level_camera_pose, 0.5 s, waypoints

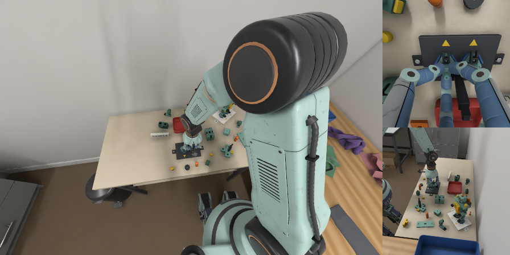R 4 654 286, 0 100 -1, -92 0 38, 7, tips 0 -10 147, 10 5 147, -11 7 146. Base. Camera 705, 0 85 53, 100 0 0
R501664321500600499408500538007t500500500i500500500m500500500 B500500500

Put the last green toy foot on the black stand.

R501664321500600499408500538027t500490500i508505500m493504500
